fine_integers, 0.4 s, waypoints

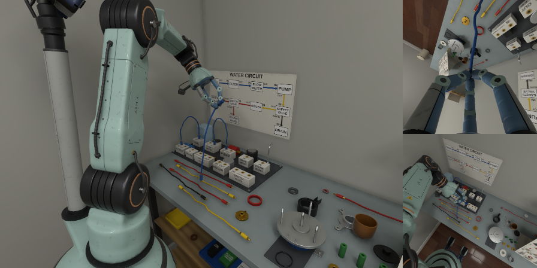R 411 87 392, 10 -59 -80, 99 15 1, 4, tips 0 -7 147, 9 7 148, -9 6 147. Base. Camera -155 -455 590, 62 69 -38, 73 -68 -5
41091,8696,39223,16902,19703,-5504,350,0,-704,14694,902,688,14798,-930,563,14723,0,0,0

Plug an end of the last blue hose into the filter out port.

41073,8668,39218,16904,19704,-5507,2410,0,1620,13193,-1938,-1136,12497,1868,-1087,12564,-88,6421,5
